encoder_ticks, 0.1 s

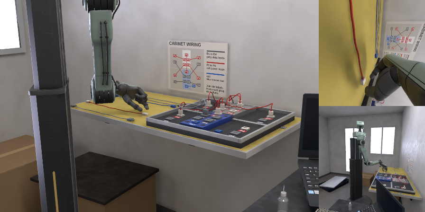R joints -92 15 80 -63 -99 22, 273 437 39, 55 -61 -57, 74 67 0, 15, tips 20 32 148, 21 80 150, 8 53 90, -14 48 80. Torso joints 731. Base. Camera 61 -1481 531, 15 96 -24, 99 -16 -2
1002,2222,2956,1328,922,2296,15,20,32,148,21,80,150,8,53,90,-14,48,80,731,0,0,2048

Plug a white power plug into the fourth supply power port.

1007,2221,2929,1336,936,2321,15,20,32,148,21,80,150,8,53,89,-14,48,79,731,0,0,2048
